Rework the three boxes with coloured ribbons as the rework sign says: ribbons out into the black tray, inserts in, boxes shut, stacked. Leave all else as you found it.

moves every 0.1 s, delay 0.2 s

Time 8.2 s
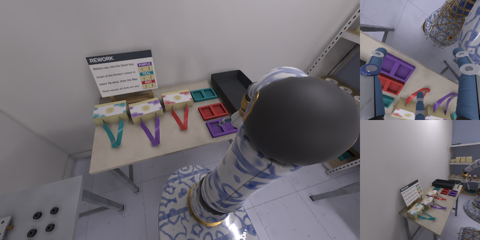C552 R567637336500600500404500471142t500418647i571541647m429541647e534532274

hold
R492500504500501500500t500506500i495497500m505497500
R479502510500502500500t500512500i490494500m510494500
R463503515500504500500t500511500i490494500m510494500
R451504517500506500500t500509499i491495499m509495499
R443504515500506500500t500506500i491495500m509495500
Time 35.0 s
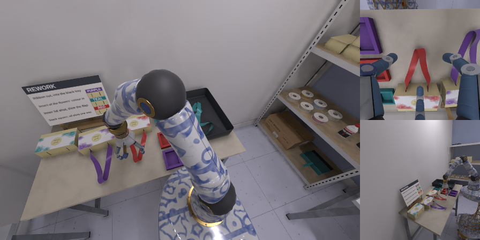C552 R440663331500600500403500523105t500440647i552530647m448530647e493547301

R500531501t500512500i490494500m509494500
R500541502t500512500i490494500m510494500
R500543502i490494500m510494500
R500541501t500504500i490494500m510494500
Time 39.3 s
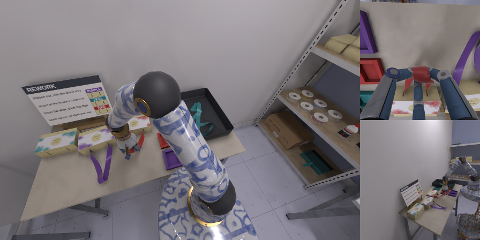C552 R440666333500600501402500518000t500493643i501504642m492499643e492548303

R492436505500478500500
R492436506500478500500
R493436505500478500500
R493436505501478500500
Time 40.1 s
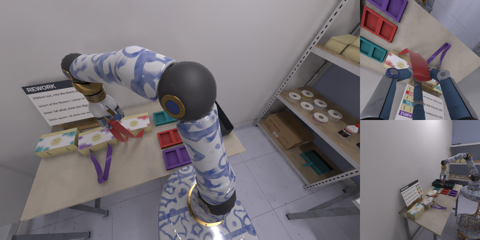C552 R434611336499600503408500461000t500493643i501504642m491499643e506539294

R498436501511476506500
R499435501513476508500
R500436500515475509500
R500436500517475510500
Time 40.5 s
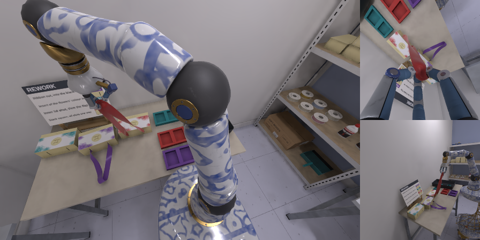C552 R433583337489598514427501432000t500493643i500504642m491499643e510537290

R501436500517475511500
R504439503517477511500m524493484
R514449513515484510500
R526463524513492509500
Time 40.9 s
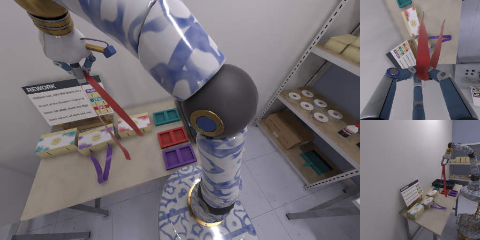C552 R433556337468591528455511411000t500493643i500504642m491498643e516534284

R537480535509502507500
R544493541506510505500
R546499544505513504500
R547499544505514504500
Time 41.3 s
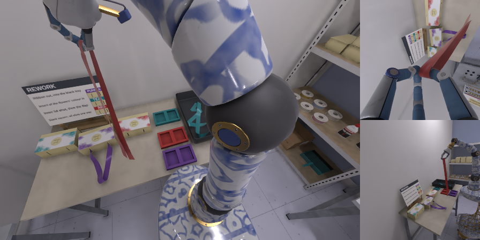C552 R442539347453579539465524409000t500493643i500504642m491498643e523533277

R547499544505514504500
R546499543505514503500
R546500544505514503500
R546500544505514503500
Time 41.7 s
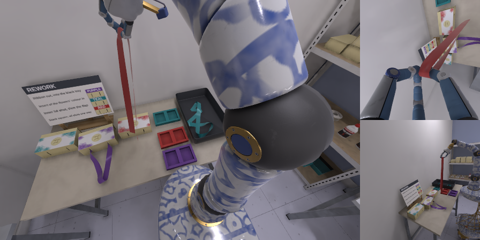C552 R463538366457573553447527419000t500493643i500504642m491498643e527532273

R546500544505514502500
R546499544506514502500
R546499544506514502500
R546499543506513502500
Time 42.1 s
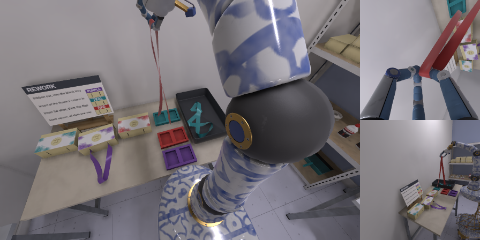C552 R483538385466568565431529434000t500493643i500504642m491498643e528532275

R545499544506513501500
R545499544507514501500
R546500544507514501500t500496503i507500505m500507503
R546500543506514501500t500498503i505498505m502505503
